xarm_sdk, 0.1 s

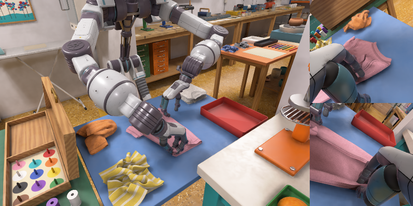R 854 -268 19, 0 1 -100, 4 100 1, 0, tips 22 51 149, 30 70 152, 7 71 152. L 634 -102 31, 0 0 -100, -3 100 0, 44, tips 21 -26 153, 30 -91 154, 6 -91 155. Base. Camera 1302 -621 585, -73 46 -51, 55 83 -5
right.set_servo_cartesian([853.5, -267.9, 18.5, 179.3, -0.1, 177.5])
right.set_gripper_position(0)
right.move_thumb(21.9, 51.2, 149.3)
right.move_index(29.6, 70.0, 152.1)
right.move_middle(6.5, 71.1, 151.9)
left.set_servo_cartesian([634.4, -102.2, 30.8, 179.9, -0.2, -178.1])
left.set_gripper_position(318)
left.move_thumb(21.5, -25.7, 153.2)
left.move_index(30.2, -90.5, 154.5)
left.move_middle(5.8, -90.6, 154.8)
base.move(0.0, 0.0, 0.0)

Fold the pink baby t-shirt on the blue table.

right.set_servo_cartesian([853.5, -264.9, 14.5, 179.4, -0.2, 177.6])
right.move_thumb(23.9, 66.2, 144.3)
right.move_index(29.6, 58.0, 148.1)
right.move_middle(6.5, 67.1, 150.9)
left.set_servo_cartesian([635.1, -102.4, 31.2, 179.9, -0.2, -178.1])
left.set_gripper_position(316)
left.move_thumb(21.6, -25.5, 153.2)
left.move_index(30.1, -90.2, 154.4)
left.move_middle(5.8, -90.3, 154.8)
